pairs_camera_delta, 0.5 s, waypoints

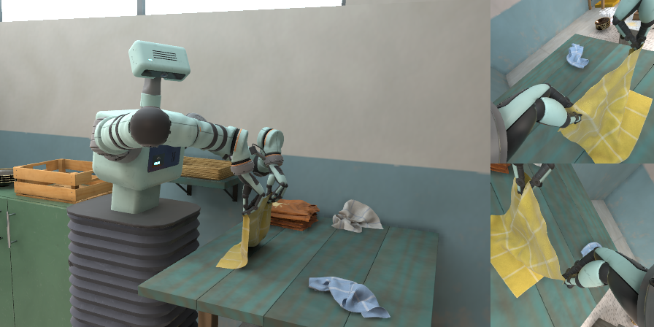R 1 135 1291, -36 92 18, 93 36 -1, 0, tips 11 39 104, 19 41 105, 3 37 104. L 78 117 1467, -41 91 8, -75 -39 53, 0, tips 12 -37 104, 19 -42 105, 3 -38 104. Base. Camera 1324, 3 -99 -16

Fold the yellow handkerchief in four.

R: position x=+38 y=+45 z=-11 rotation rx=+0.0 ry=-0.4 rz=+3.2 thumb thumb_x=+8 thumb_y=+37 thumb_z=-24 index index_x=-6 index_y=-27 index_z=-17 middle middle_x=+2 middle_y=-12 middle_z=-8 | L: position x=+40 y=+42 z=-11 rotation rx=+3.7 ry=+0.6 rz=+2.1 grip=+1 thumb thumb_x=+6 thumb_y=-37 thumb_z=-25 index index_x=-5 index_y=+27 index_z=-17 middle middle_x=+2 middle_y=+11 middle_z=-8 | base forward=+0 left=+0 turn_left=+0.0
